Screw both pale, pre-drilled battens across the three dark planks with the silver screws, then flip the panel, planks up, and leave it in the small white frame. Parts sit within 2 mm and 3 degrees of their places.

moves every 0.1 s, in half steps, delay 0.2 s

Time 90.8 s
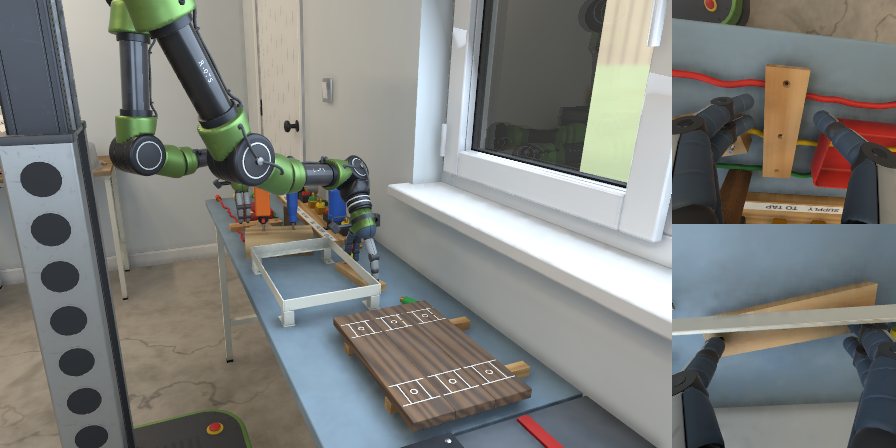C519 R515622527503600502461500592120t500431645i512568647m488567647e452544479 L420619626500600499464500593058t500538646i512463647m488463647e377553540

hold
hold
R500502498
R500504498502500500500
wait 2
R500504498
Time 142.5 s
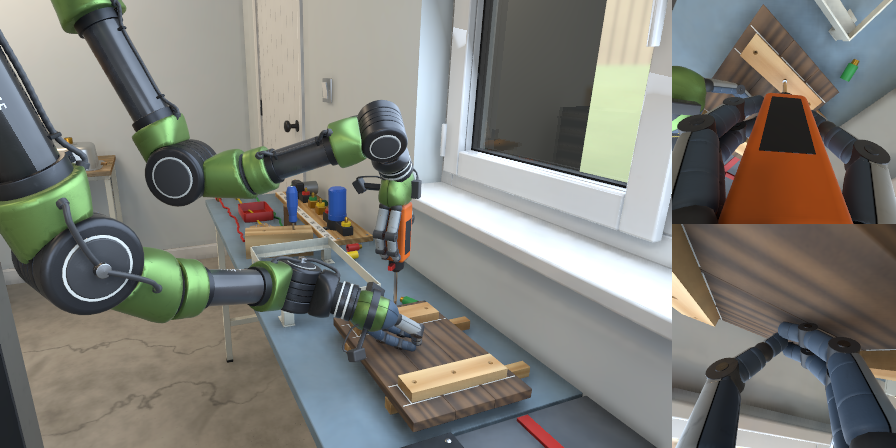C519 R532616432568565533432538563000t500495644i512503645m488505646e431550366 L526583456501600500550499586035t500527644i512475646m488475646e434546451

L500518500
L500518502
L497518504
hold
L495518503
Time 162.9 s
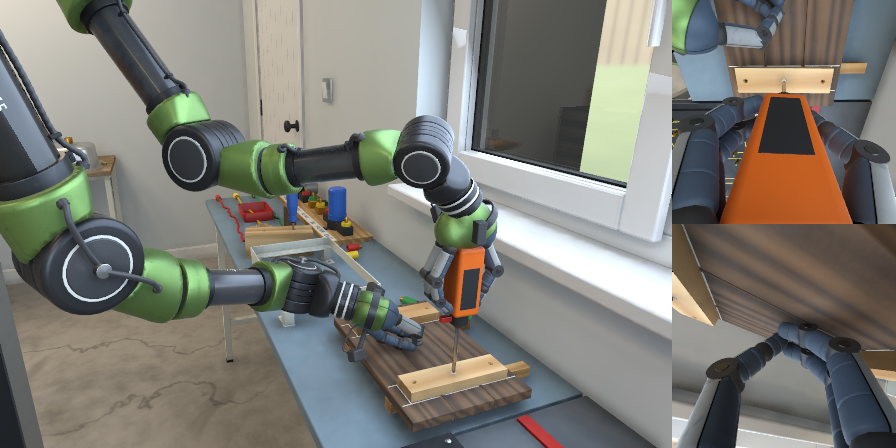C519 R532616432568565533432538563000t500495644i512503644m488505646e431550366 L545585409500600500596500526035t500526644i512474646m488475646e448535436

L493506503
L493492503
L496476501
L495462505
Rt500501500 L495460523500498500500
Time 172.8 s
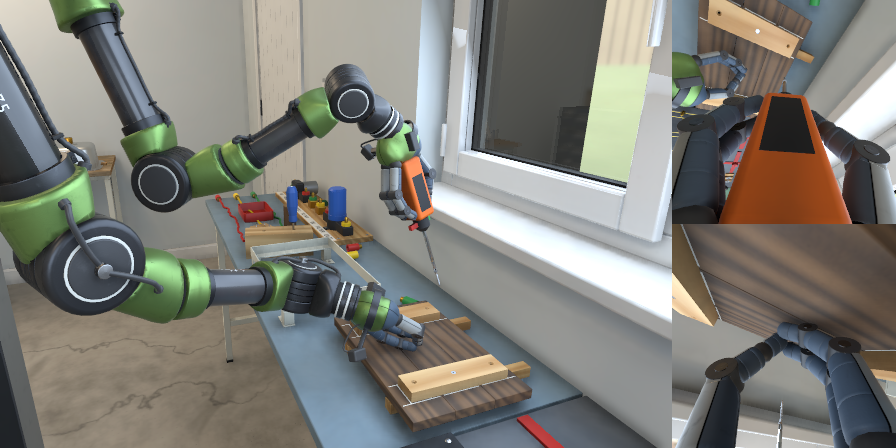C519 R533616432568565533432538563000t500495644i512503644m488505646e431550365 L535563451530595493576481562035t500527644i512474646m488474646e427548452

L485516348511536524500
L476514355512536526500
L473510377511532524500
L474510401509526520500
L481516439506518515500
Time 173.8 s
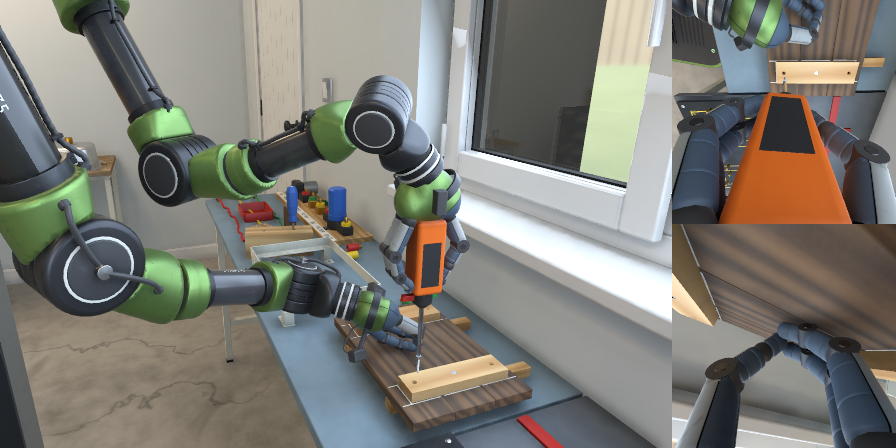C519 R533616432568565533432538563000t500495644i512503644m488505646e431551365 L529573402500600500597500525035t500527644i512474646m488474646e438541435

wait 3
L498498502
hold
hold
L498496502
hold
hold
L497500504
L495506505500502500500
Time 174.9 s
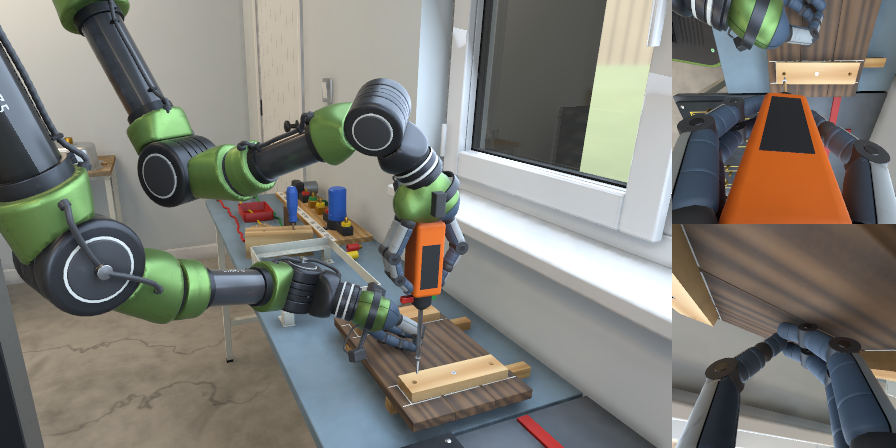C519 R533616432568565533432538563000t500495644i512503644m488505646e431551365 L529573403500600500597500526035t500527644i512474646m488474646e437541435

L493512507
L493514505
L496512501
L498512500
L500512500
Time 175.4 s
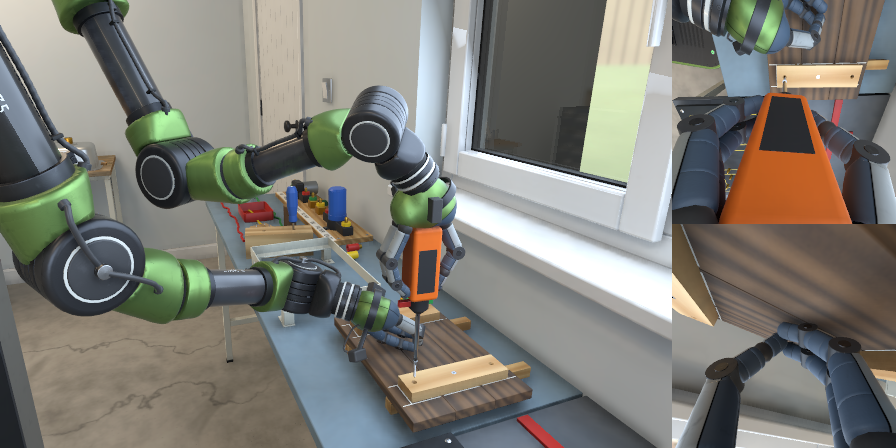C519 R533616432568565533432538563000t500495644i512503644m488505646e431551365 L528576404500600500597500525035t500527644i512474646m488474646e436542436

L498514500
L498514500
L498514500
L498512500
L498512502
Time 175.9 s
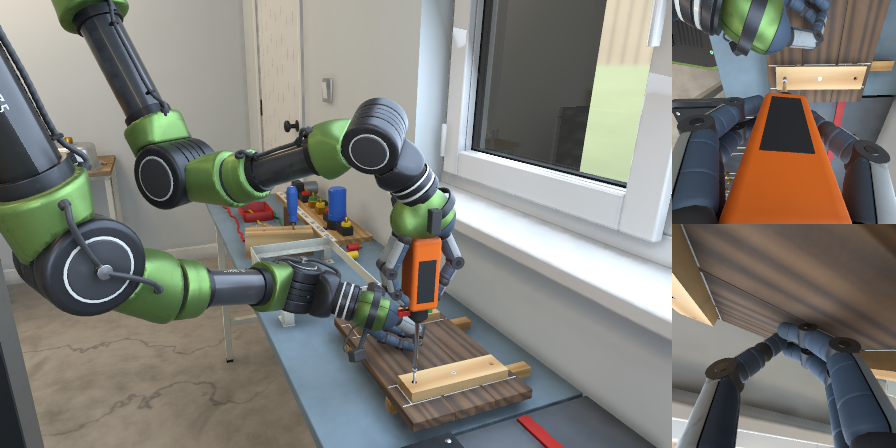C519 R533616432568565533432538563000t500495644i512503644m488505646e431551365 L528580403500600500597500525035t500527644i512474646m488474646e435543436

L498512502
L498514502
L498516502
L495518503
L495520503
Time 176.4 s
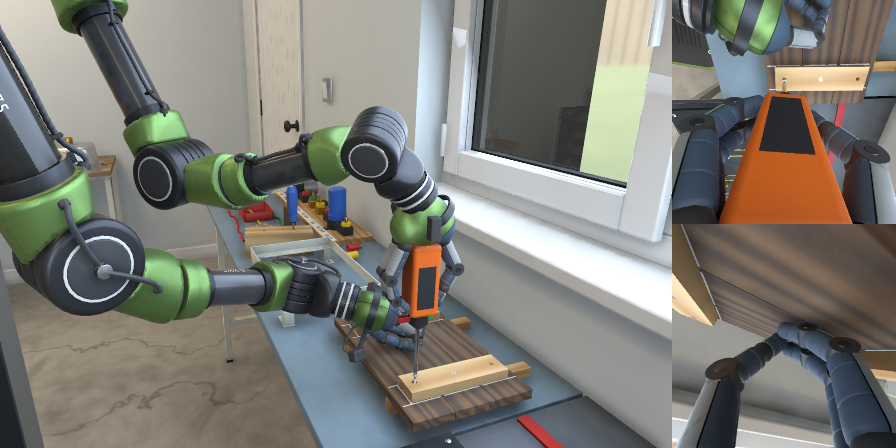C519 R532616432568565533432538563000t500495644i512503644m488505646e431550366 L529582403501600500597499525035t500527644i512474646m488474646e435543436

L494518501
L494518499
L494520499
L496520499
L496520499
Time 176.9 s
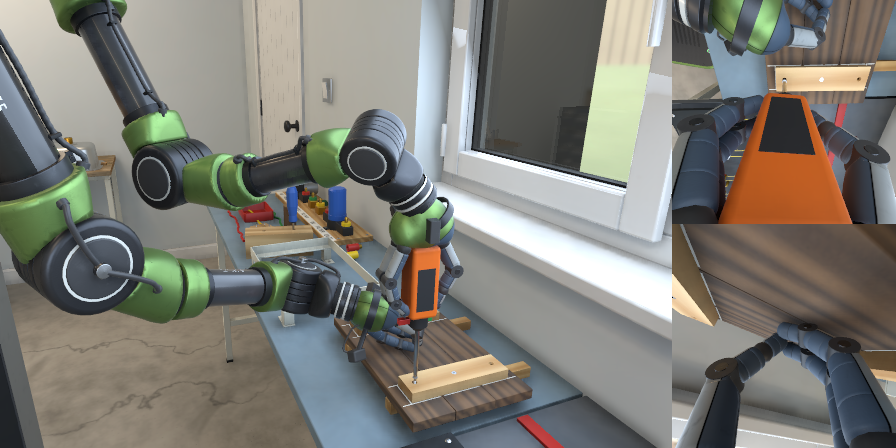C519 R532616432568565533432538563000t500495644i512503644m488505646e431550366 L528583403501600499597499525035t500527644i512474646m488474646e435543436

Rt500501500 L498520500
L500520500
L500520502
L499518504
L497518506
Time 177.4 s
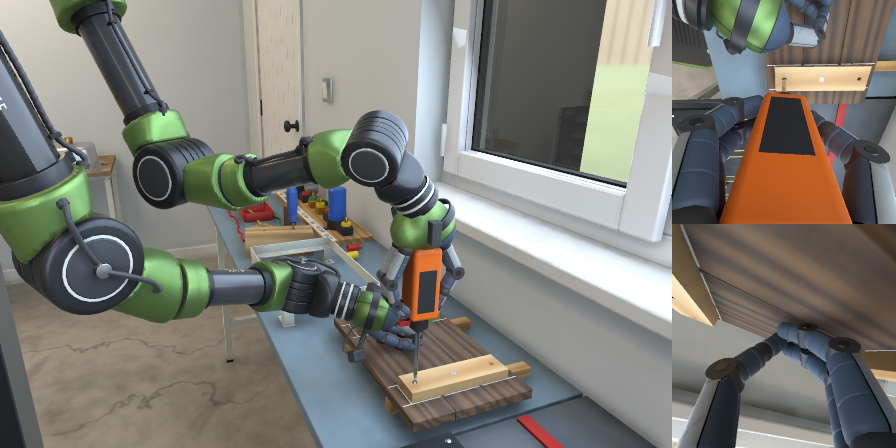C519 R532616432568565533432538563000t500494644i512503644m488505646e431550366 L529583403500600500597500525035t500526644i512474646m488474646e436543436

L497518508
L495518505
L493518503
L494518501
hold
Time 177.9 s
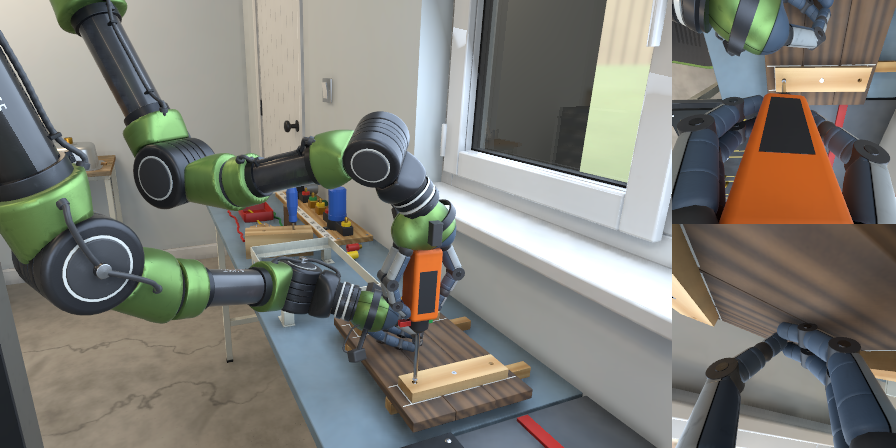C519 R532616432568565533432538563000t500494644i512503644m488505646e431550366 L529584404500600499597500525035t500526644i512474646m488474646e435543436

hold
hold
L496516501
hold
hold
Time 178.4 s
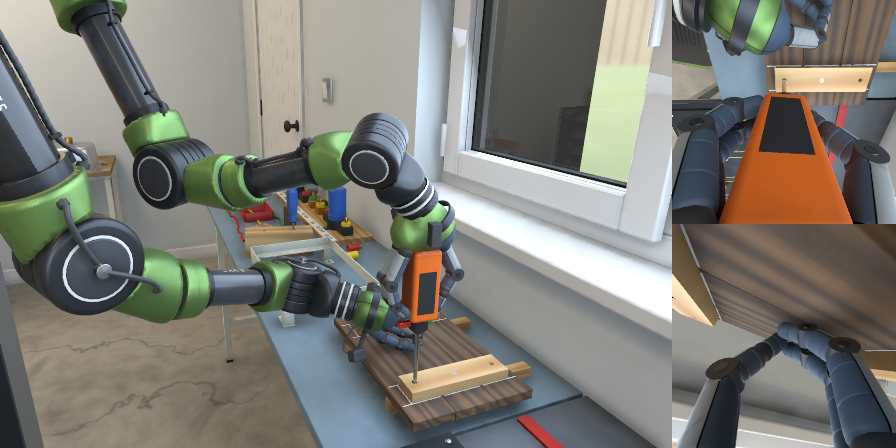C519 R532616432568565533432538563000t500494644i512503644m488505646e431550366 L529584403500600499597500525035t500526644i512474646m488474646e435543436

L496516501
L496518501
hold
L496520501
hold
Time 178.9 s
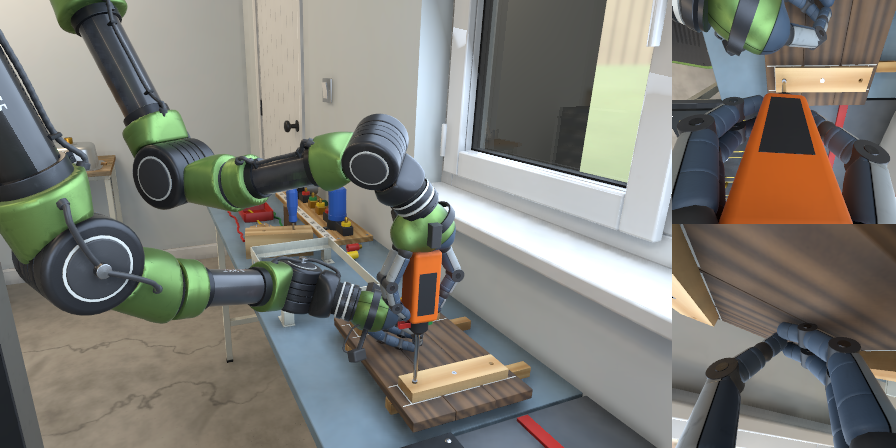C519 R532616432568565533432538563000t500494644i512503644m488505646e431550366 L529584403500600499597500525035t500526644i512474646m488474646e435543436

L495520503
L495520503
L495520503
hold
L495520503
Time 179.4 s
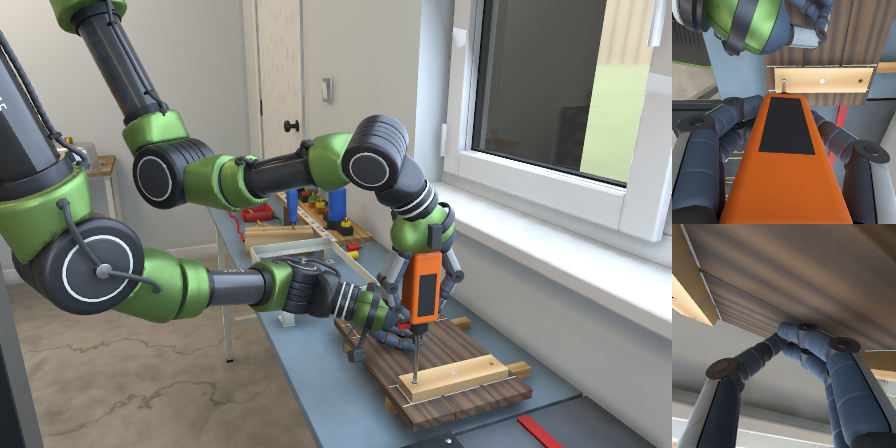C519 R532616432568565533432538563000t500494644i512503644m488505646e431550366 L529585403500600499597500525035t500526644i512474646m488474646e435543436

hold
L496520501
L496522501
hold
hold
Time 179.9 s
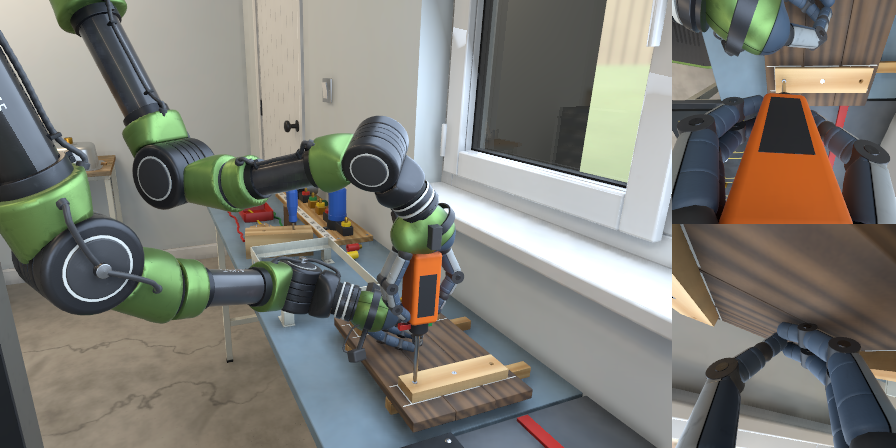C519 R532616432568565533432538563000t500494644i512503644m488505646e431550366 L529585403500600499597500526035t500526644i512474646m488474646e435543436

hold
hold
hold
hold
hold
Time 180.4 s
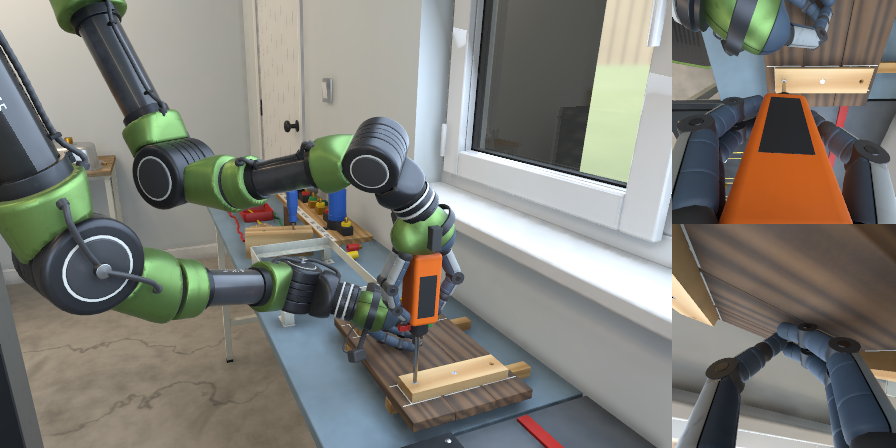C519 R532616432568565533432538563000t500494644i512503644m488505646e431550366 L529585403500600499597500526035t500526644i512474646m488475646e435543436

hold
L495504503
L495488503
L496474501
L497460504
L508456517497494495500
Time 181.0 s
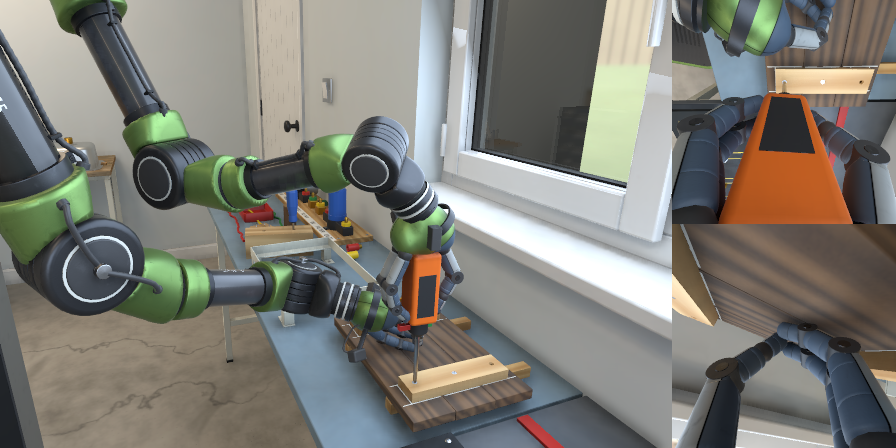C519 R533616432568565533432538563000t500494644i512503644m488505646e431551365 L529584404500600500597500525035t500527644i512474646m488474646e435543436

L521458539491486491500
L538462572484476484500
L548462602481470479500
L548460628477464477500
L542456643479460477500
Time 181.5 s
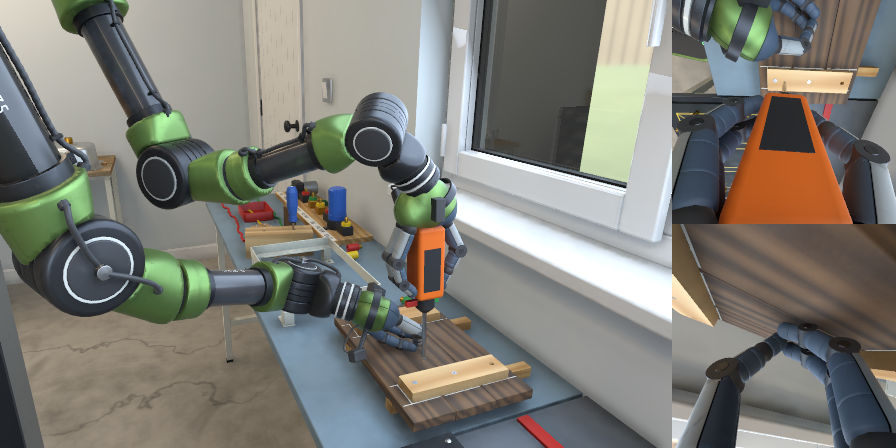C519 R533616432568565533432538563000t500494644i512503644m488505646e431551365 L532577410505600495595497532035t500527644i512474646m488474646e435543439

L531456652483460479500
L520458654486462482500
L508460657490464486500
L496464657491466491500
L486468656495468495500
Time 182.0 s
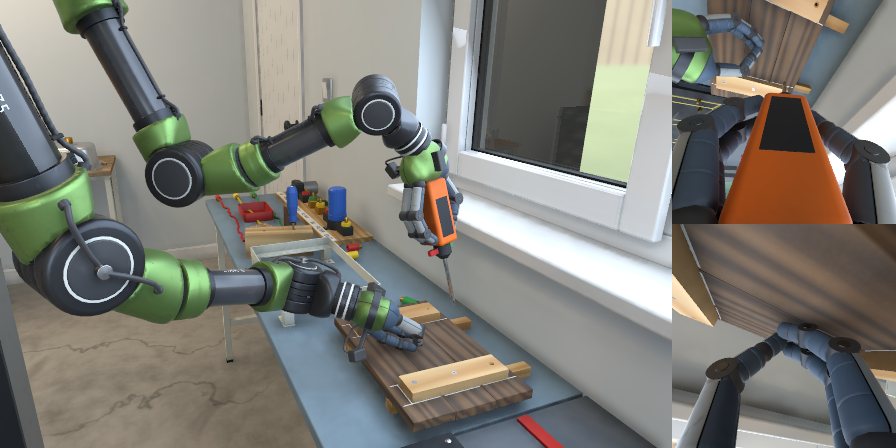C519 R533616432568565533432538563000t500494644i512503644m488505646e431551365 L542567445527595484578489562035t500527644i512474646m488474646e433546453

L478472656498470498500
L470478655502470502500
Ri500505502 L462482654501472506500
L454486651503472510500
L450490650502474512500
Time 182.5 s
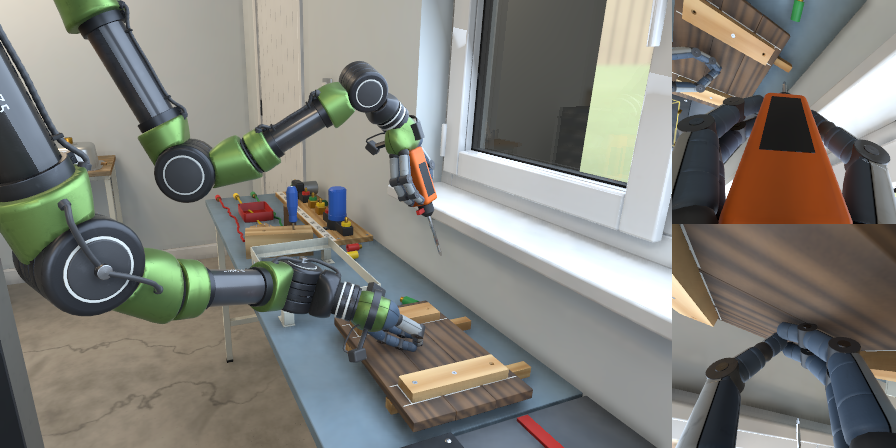C519 R533616432568565533432538563000t500494644i512502644m488505646e431551365 L539561478533594487561489578035t500527644i512474646m488474646e432546460

Rt500500499 L445496648504474515500
L441500647504474517500
L437504645502474516500
Rt500501500 L433506644502476516500
L427508641502476516500
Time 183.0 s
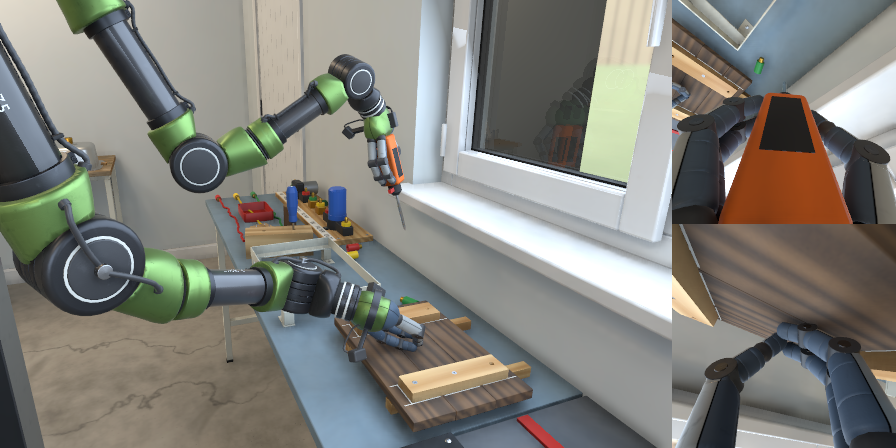C519 R533617432568565533432538563000t500494644i512502644m488505646e431551365 L526560516524597495543494590035t500527644i512474646m488474646e434544473

L424510639502476516500
L420512636500476516500
L416514633500476516500
L411514631498474514500
L407516626500474512500
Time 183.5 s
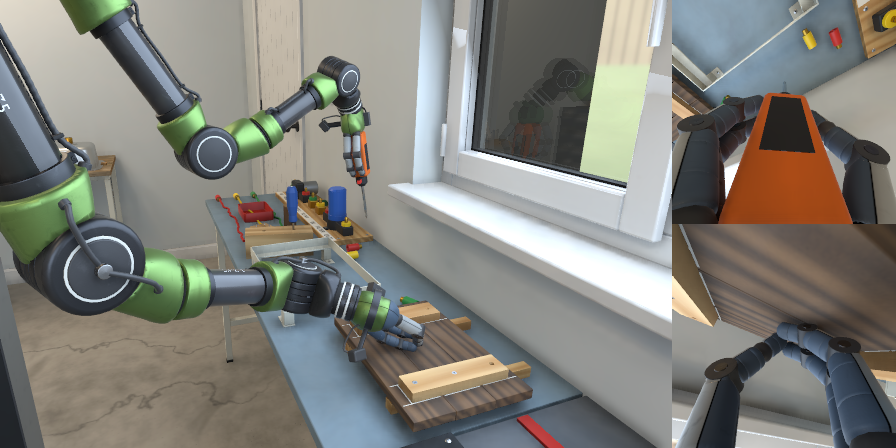C519 R533617432568565533432538563000t500494644i512502643m488505645e431551365 L511563546513599498527498596035t500527644i512474646m488474646e434541483

L402518623501474510500
L398520619501476508500
L393522614501474508500
L387524609501474506500
L384526605501474506500
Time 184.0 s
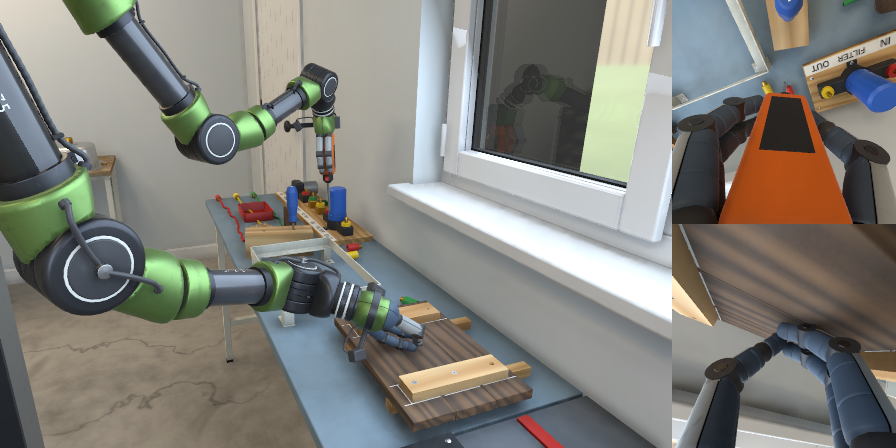C519 R533617432568565533432538563000t500494644i512502643m488505645e431551365 L490568576504600498507502600035t500527644i512474646m488474646e431537497

L381528600501474504500
L379530594501476504500
L381532586504476503500
L395532570504480501500
L414532550504484501500
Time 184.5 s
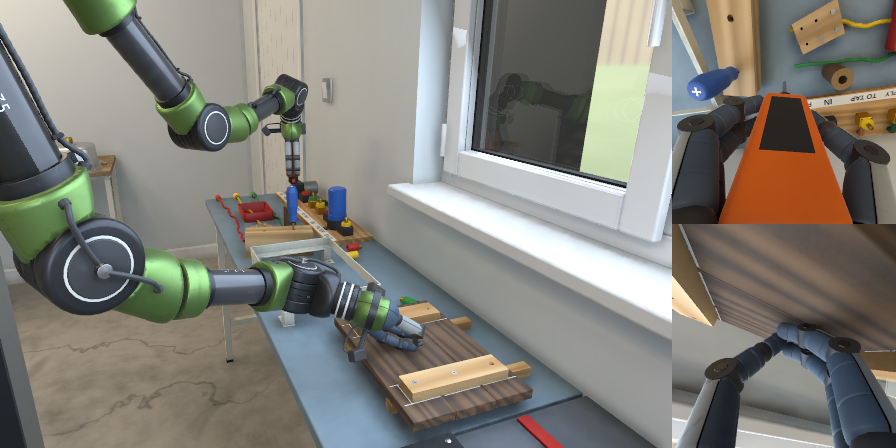C519 R532617432568565533432538563000t500494644i512502643m488505645e431551365 L461576602500600498485502599035t500527644i512474646m488474646e423531511

L447532529504490501500
L472532512502494500500
L492522501
L496508499
hold
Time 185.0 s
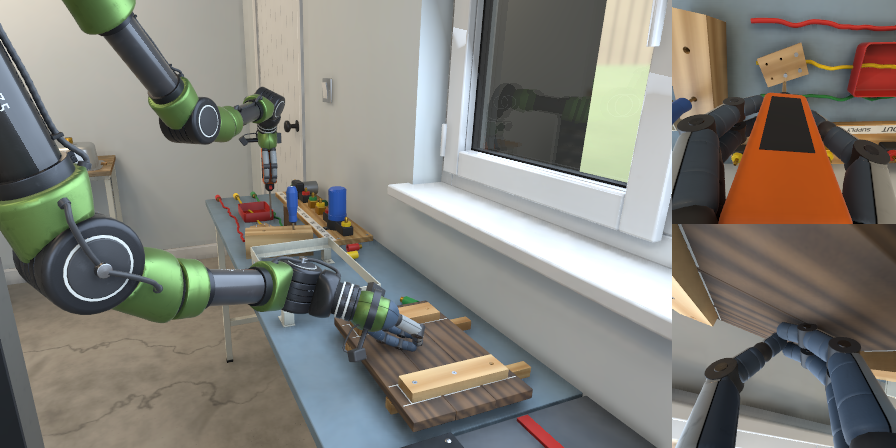C519 R532617432568565533432538563000t500494644i512502643m488505645e431551365 L446585611500600499475501597035t500527644i512474646m488474646e418530514

hold
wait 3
L499494494
hold
hold
hold
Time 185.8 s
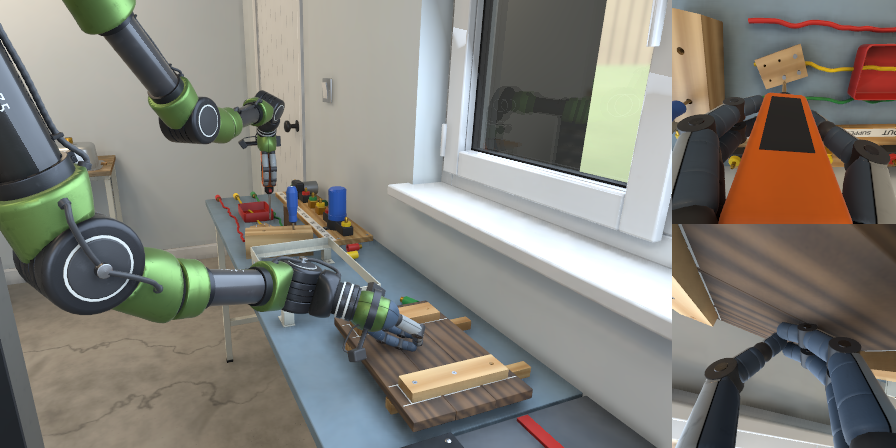C519 R532617432568565533432538563000t500494644i512502643m488505645e431551365 L446585611500600500475500597035t500527644i512474646m488474646e418530514

L497504495
L495512495502500500500
L493518495
L496518497
L498518498
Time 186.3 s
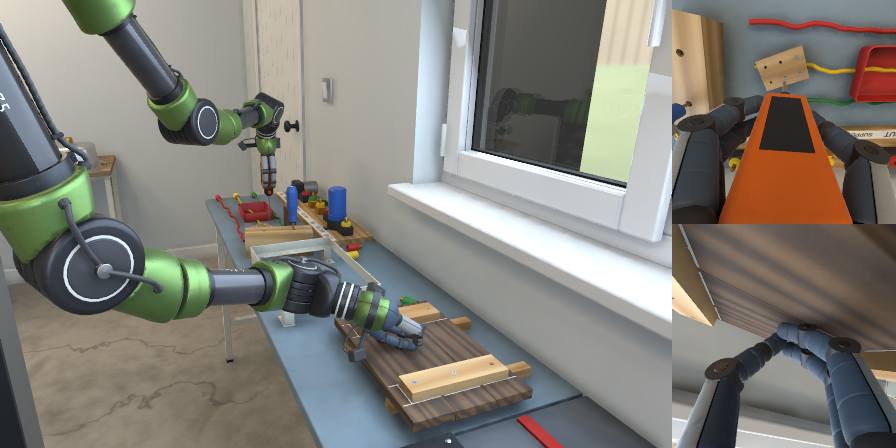C519 R532617432568565533432538563000t500494644i512502643m488505645e431551365 L445588611500600500475500597035t500527644i512474646m488474646e418531513

L498516498
L498508498
Ri500504502
hold
L499504496
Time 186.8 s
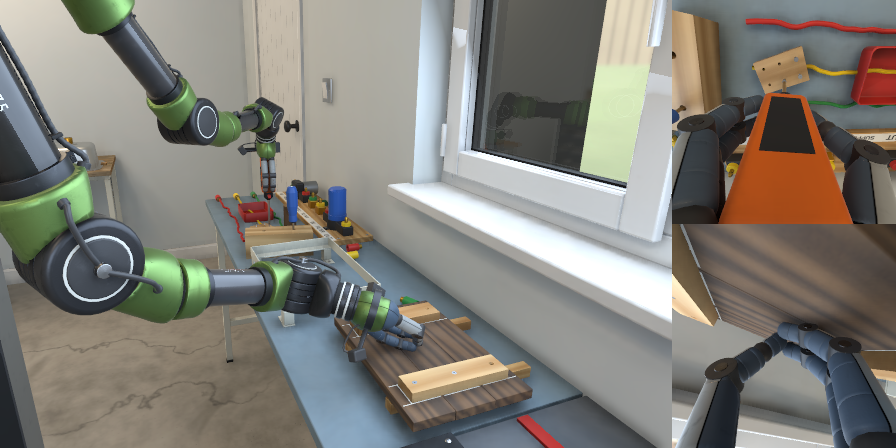C519 R532616432568565533432538563000t500494644i512503644m488505645e431550366 L445590611500600501475499597035t500527644i512474646m488474646e418530513

L499490496
L499472496
L499454496
L500442498
L499440496
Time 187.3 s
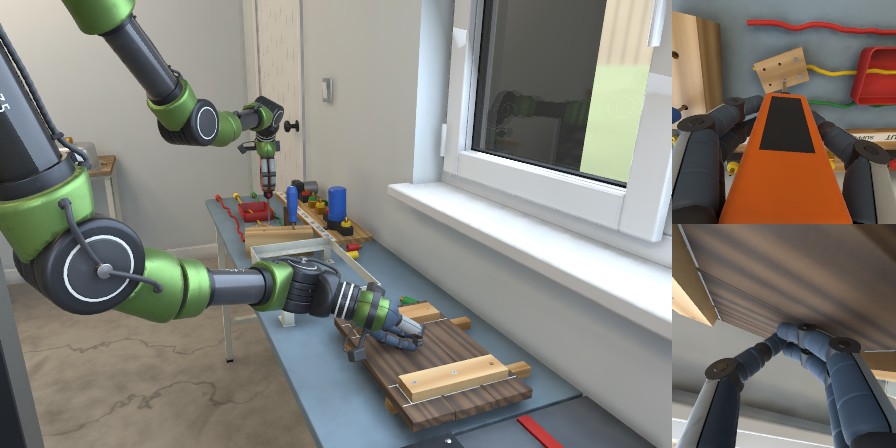C519 R532617432568566533432538563000t500494644i512502643m488505645e431551365 L445588611500600500475500597035t500527644i512474646m488474646e418531513

L503442494
L518448488500502498500
L540456477502506498500
L571460458502512498500
L594464437504516501500
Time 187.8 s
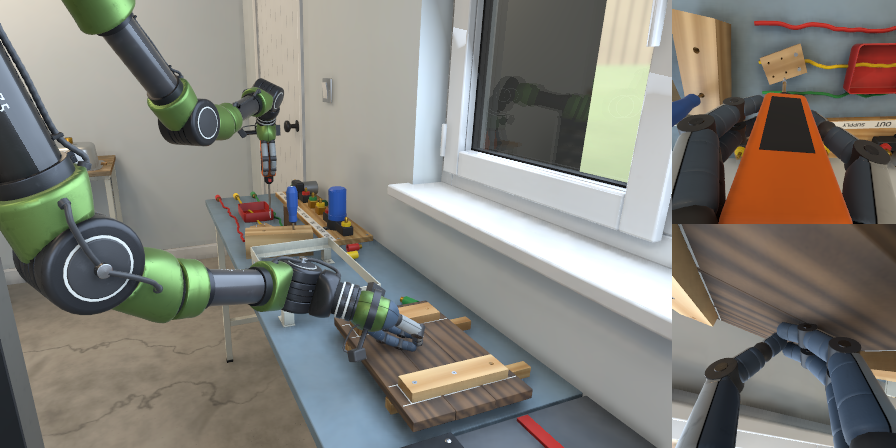C519 R532617432568565533432538563000t500494644i512502643m488505645e431551365 L448575609501600501476499597035t500527644i512474646m488474646e419531512

L609466419504518501500
L613472405502520498500
L610474395500520498500
L603480385500520498500
L596482378500520500500
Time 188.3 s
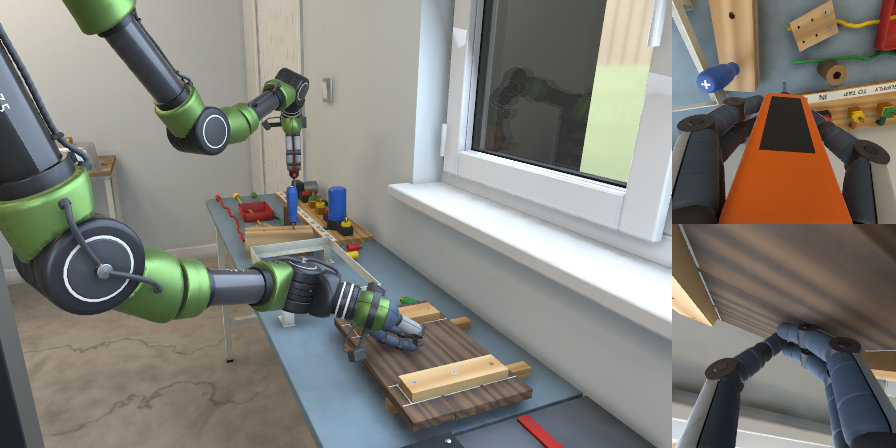C519 R532617432568565533432538563000t500494644i512502644m488505645e431551365 L472569592501600503490497599035t500527644i512474646m488474646e427535502

L589486371500520500500
L582490366498518500500
L578492364498518500500
L574496361496518501500
L570498361496516501500
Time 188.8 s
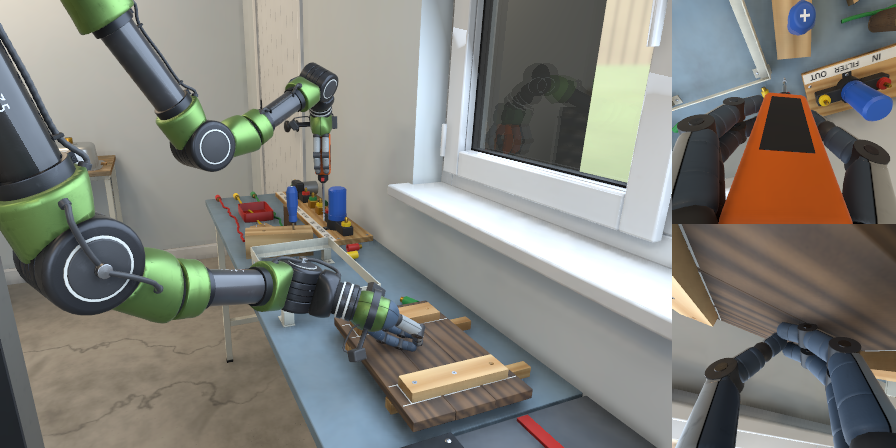C519 R532617432568565533432538563000t500494644i512502644m488505645e431551365 L491567566502600503504497600035t500527644i512474646m488474646e430540491

Rt500502499 L568498360496516501500
L569500358496516501500
L570500361498518502500
Rt500501500 L572502361498518502500
L574502363498518502500
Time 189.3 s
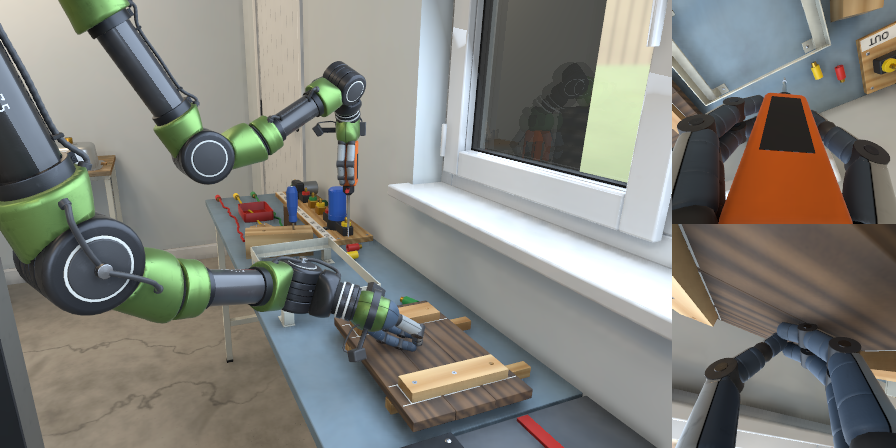C519 R532617432568565533432538563000t500494644i512502644m488505645e431551365 L509567531500600501519499598035t500527644i512474646m488474646e434543476

L574502363498518502500
L574500361498520502500
L574500361498520500500
L572500361498520500500
L570498361498520500500
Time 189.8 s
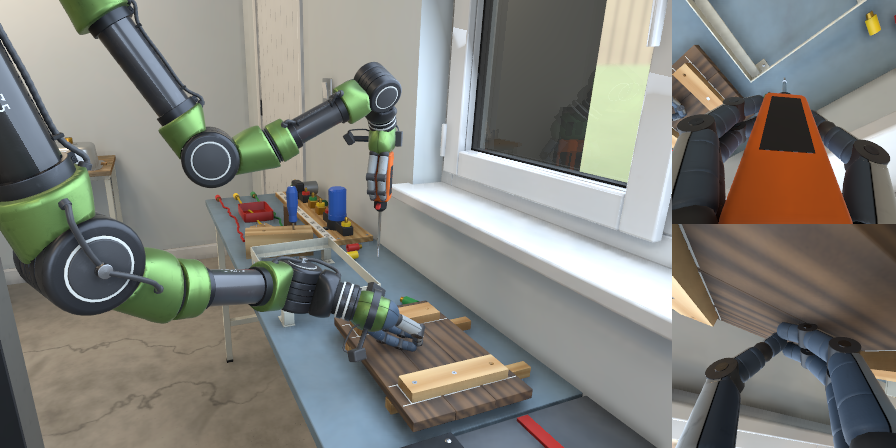C519 R532616432568565533432538563000t500494644i512502644m488505646e431551365 L527568500499600500533500594035t500527644i512474646m488474646e442541466

L564498362500520498500
L559500367500518498500
L547504383500516498500
L536506406498514498500
L521516440
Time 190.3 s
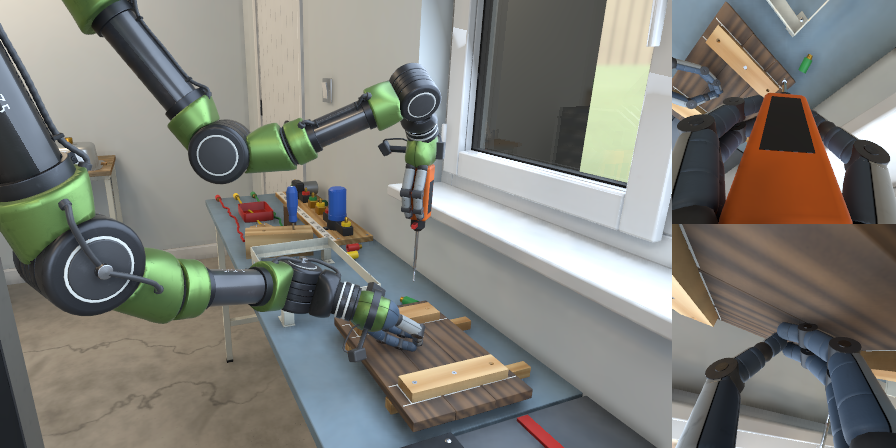C519 R532616432568565533432538563000t500494644i512503644m488505646e431551365 L540569472499600501546500589035t500527644i512474646m488474646e449537457

L508522469
L502520488500502498500
hold
hold
hold
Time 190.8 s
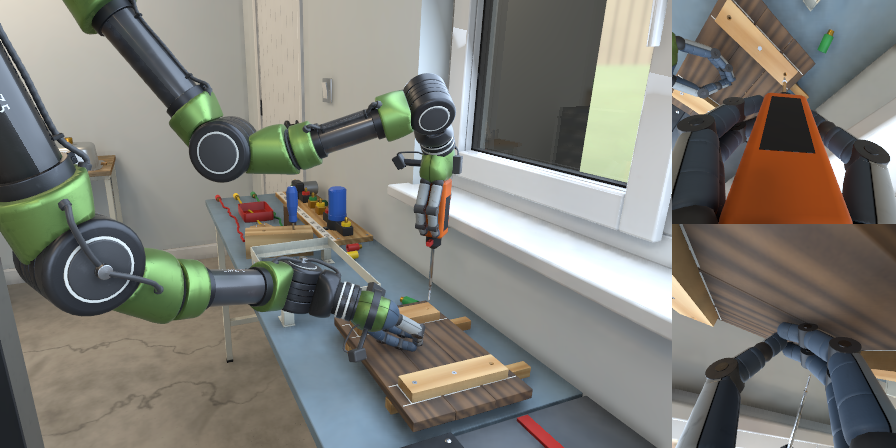C519 R533616432568565533432538563000t500494644i512503644m488505646e431551365 L545573461500600500551500586035t500527644i512474646m488474646e451536452

hold
Rt500502499
L498496502
hold
L498498502
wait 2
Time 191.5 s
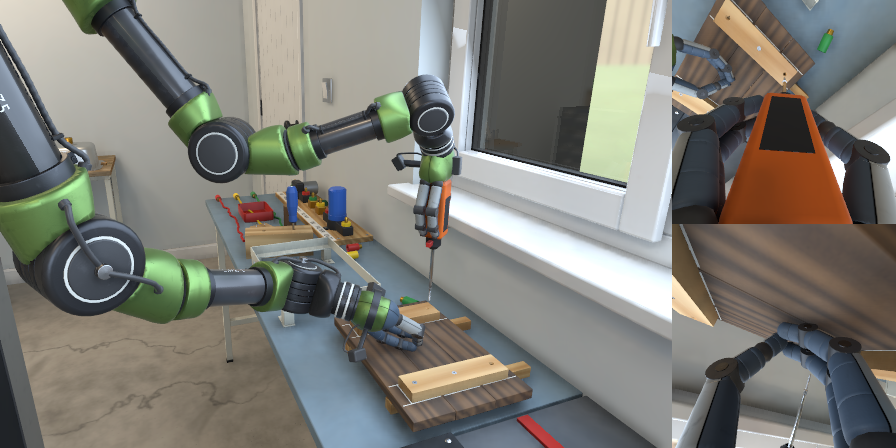C519 R533616432568565533432538563000t500495644i512503644m488505646e431551365 L544573462500600500551500586035t500527644i512474646m488474646e451536452

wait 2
L496502501
L493508503498500500500
L493512503
L496512501
L496512501
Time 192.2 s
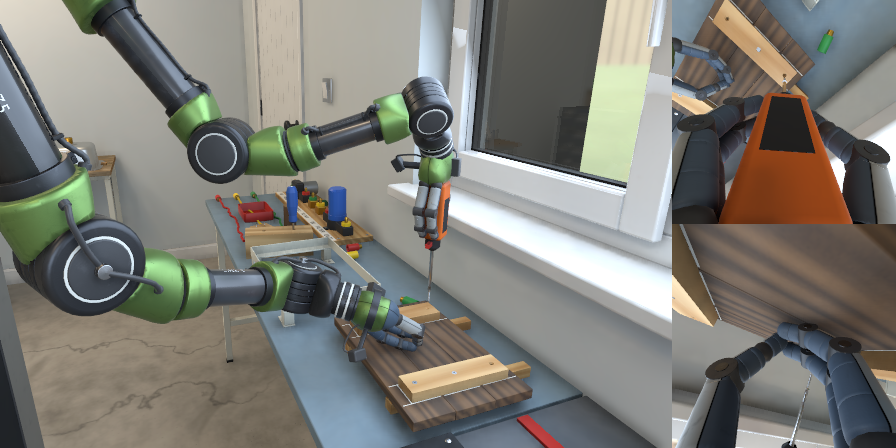C519 R533616432568565533432538563000t500495644i512503644m488505646e431551365 L544575462500600500551500586035t500527644i512474646m488474646e450536452

L498512500
L498512500
L498512500
L498514500
L498514500
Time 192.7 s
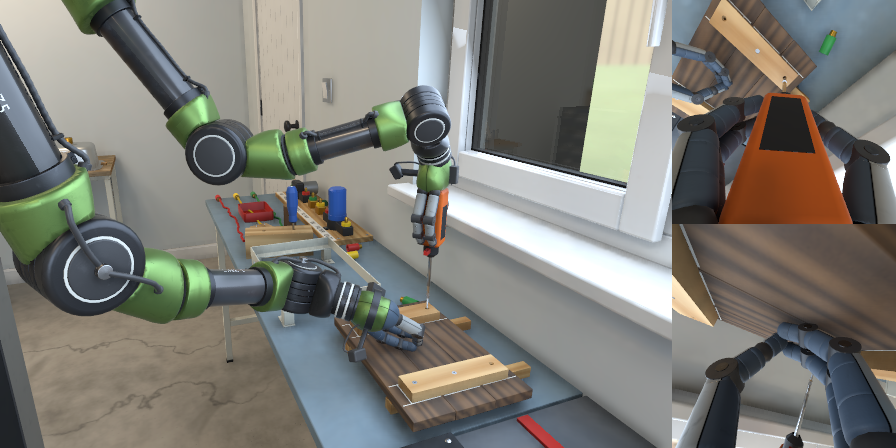C519 R533616432568565533432538563000t500495644i512503644m488505646e431551365 L544578462500600499551500586035t500527644i512474646m488474646e449537452

L498514498
L498512498
L498512498
L498512500
L498514498
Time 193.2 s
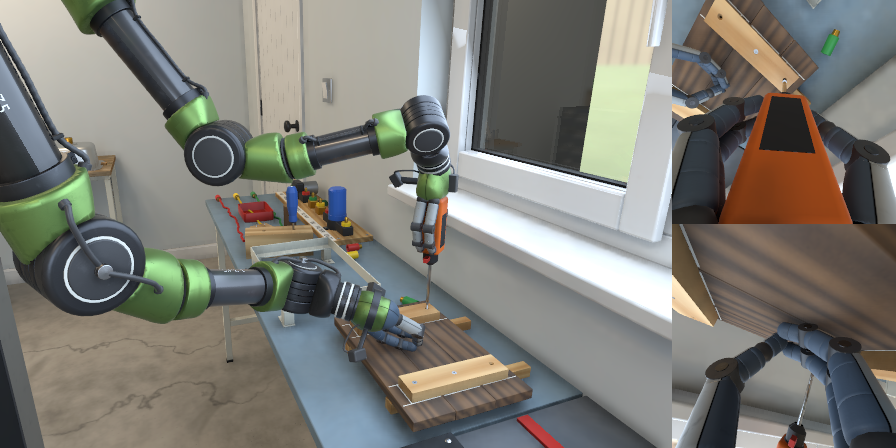C519 R533616432568565533432538563000t500495644i512503644m488505646e431551365 L544582462500600499551500586035t500527644i512474646m488474646e449537452

L498518498
L498518498
L500520500500500502500
L498520502
hold
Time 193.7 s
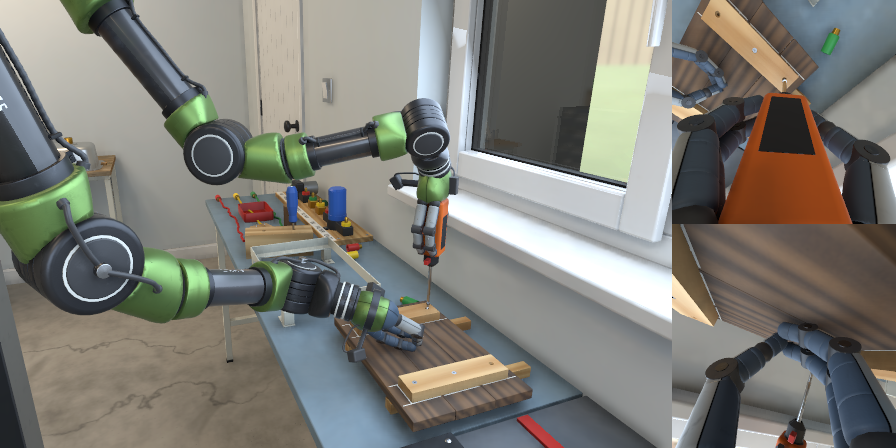C519 R532616432568565533432538563000t500495644i512503644m488505646e431550366 L544583462501600500550500586035t500527644i512474646m488474646e450536452

L493520503
hold
L492520501
hold
L492520497
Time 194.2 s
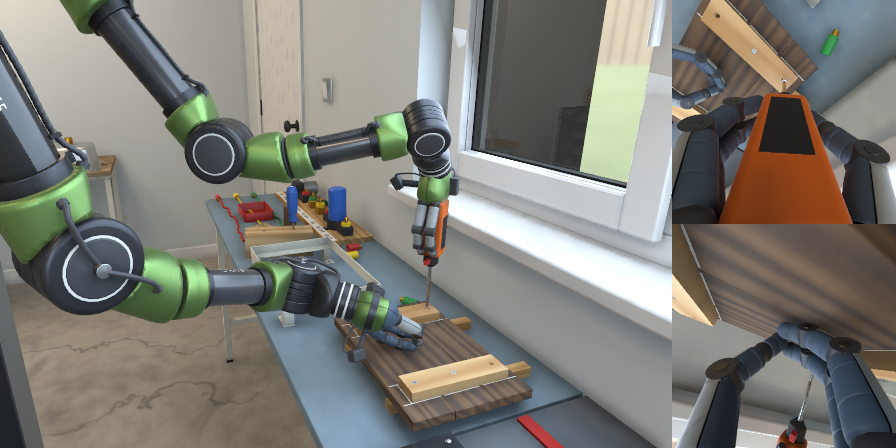C519 R532616432568565533432538563000t500495644i512503644m488505646e431550366 L544583463500600500550500586035t500526644i512474646m488474646e450536452

hold
Ri500503502 L495520495
hold
L496520497
L498520500
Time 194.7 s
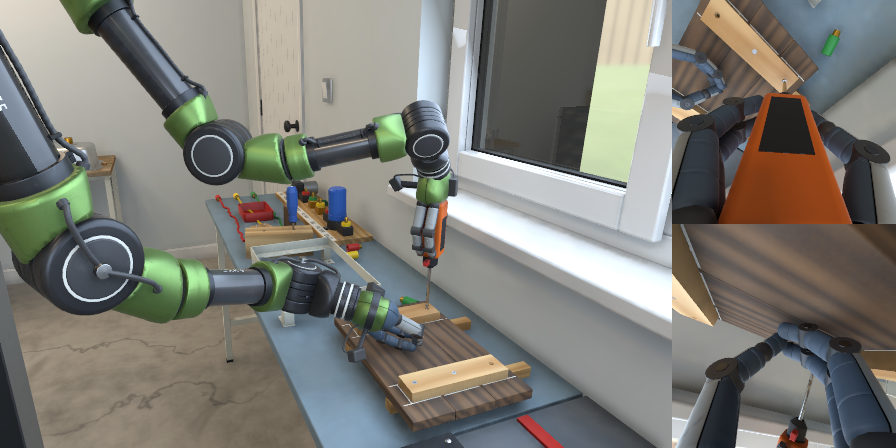C519 R532616432568565533432538563000t500495644i512503644m488505646e431550366 L544584462500600500550500587035t500527644i512474646m488474646e449537452

hold
hold
hold
hold
hold
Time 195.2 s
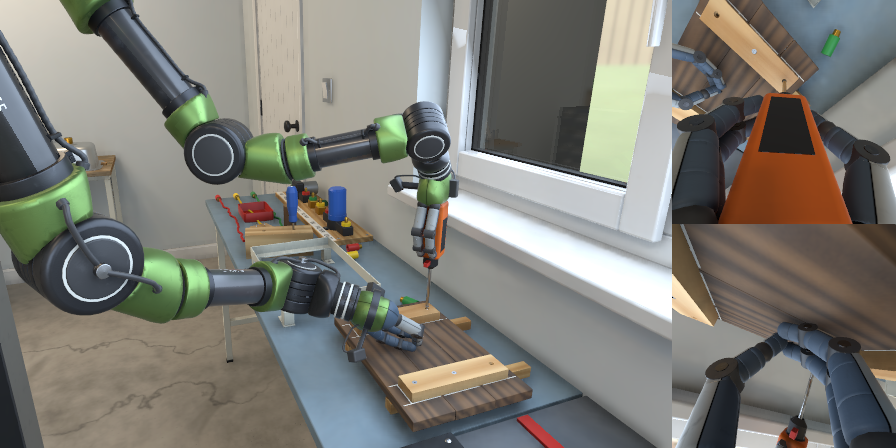C519 R532616432568565533432538563000t500495644i512503644m488505646e431550366 L544584462500600500550500587035t500527644i512474646m488474646e450537452

hold
hold
hold
L496516499
L496518499
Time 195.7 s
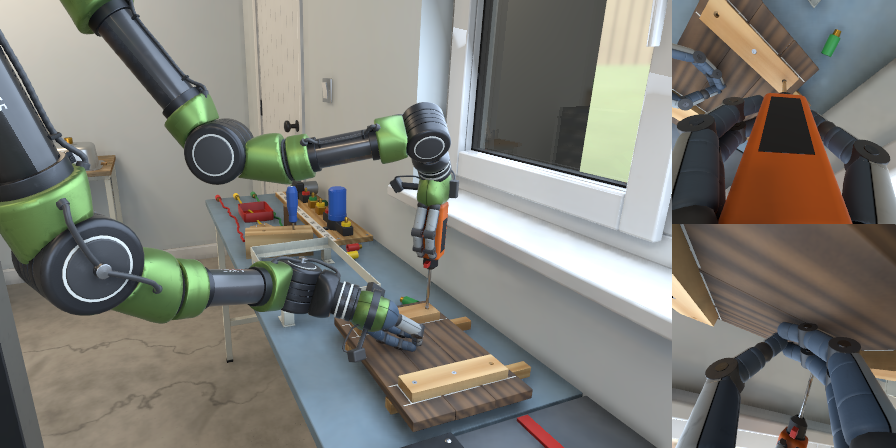C519 R532616432568565533432538563000t500495644i512503644m488505646e431550366 L544584462500600500550500587035t500527644i512474646m488474646e450537452

L496520499
hold
L496520499
hold
L496520499
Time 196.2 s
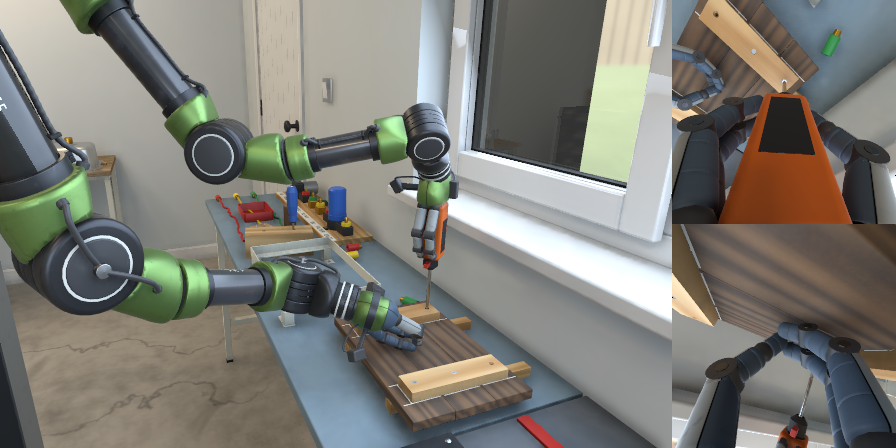C519 R532616432568565533432538563000t500495644i512503644m488505646e431550366 L544585462500600500550500587035t500526644i512474646m488474646e450537452

hold
L496522499
hold
hold
hold
